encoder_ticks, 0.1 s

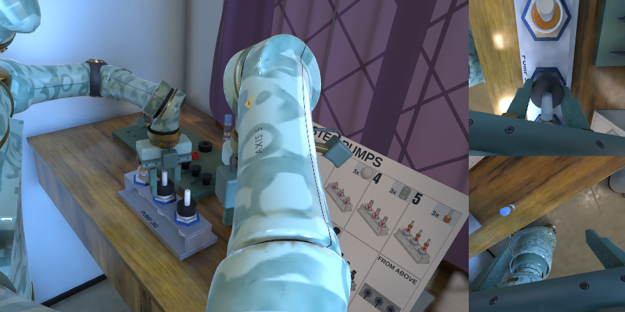R joints 125 53 -82 116 -117 134 -163, 441 -233 283, 0 0 -100, 0 -100 0, 110. L joints 88 48 -75 124 122 -120 -151, 440 185 90, 0 -1 -100, 100 7 0, 40. Torso joints 199. Base. Camera 259 -546 614, 37 78 -50, 92 -39 8
3476,2654,1111,3368,713,3572,193,110,3044,2593,1190,3459,3440,685,330,40,199,0,0,2048

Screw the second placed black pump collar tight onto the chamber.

3476,2654,1111,3368,713,3572,193,110,3043,2593,1190,3457,3439,685,329,54,199,0,0,2048
